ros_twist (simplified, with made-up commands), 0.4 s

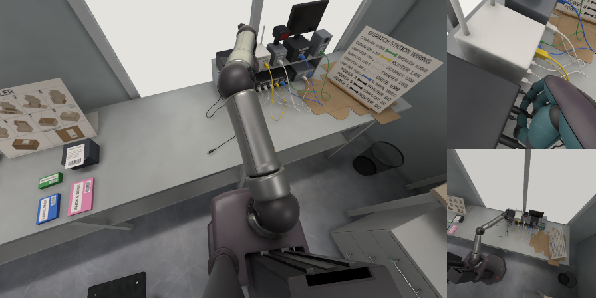R 776 -53 188, 22 35 -91, 20 -93 -31, 0, tips 16 37 106, 18 57 108, 6 45 63, -10 43 56, -22 41 51. Base. Head -6 61. Camera 8 146 750, 48 -5 -87, -11 -99 0

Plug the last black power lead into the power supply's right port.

twist: {linear: {x: -0.002, y: 0.000, z: 0.001}, angular: {x: 0.00, y: 0.00, z: 0.00}}
gripper: {position: 0.000}
thumb: {thumb_x: -0.004, thumb_y: -0.009, thumb_z: 0.006}
index: {index_x: -0.005, index_y: 0.005, index_z: 0.008}
middle: {middle_x: 0.000, middle_y: 0.002, middle_z: -0.002}
ring: {ring_x: -0.002, ring_y: 0.003, ring_z: -0.002}
little: {little_x: -0.001, little_y: 0.003, little_z: 0.000}
cmd_vel: {linear: {x: 0.001, y: 0.000}, angular: {z: 0.003}}
head: {pan: 0.00, tilt: 0.00}
